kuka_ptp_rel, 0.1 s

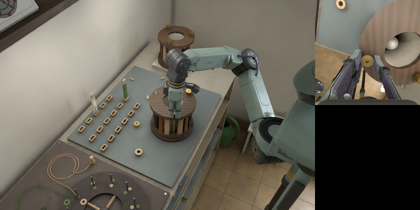R joints 48 112 -59 108 -57 109 -138, 599 85 1064, 0 0 -100, 50 -87 0, 25. Torso joints 600. Base. Camera 183 762 1916, 41 -56 -72, -80 -59 0

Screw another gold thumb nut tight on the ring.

PTP_REL {A1 0.80, A2 1.25, A3 -0.80, A4 0.07, A5 0.80, A6 -1.28, A7 11.89}
GRIP(21.4)
